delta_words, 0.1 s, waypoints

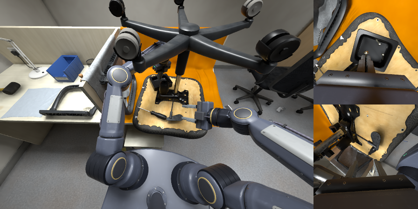R 135 431 261, -63 60 50, -4 62 -78, 47. L 20 491 585, -13 99 3, 83 9 55, 4. Base. Head 9 54. Camera 648, 0 81 58, 100 0 0

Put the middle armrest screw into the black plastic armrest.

R left 12 away 7 tipaway 7 ccw 8 tipright 5 close 25 L left 7 near 15 tipnear 1 ccw 12 close 4 B500500500 E500500
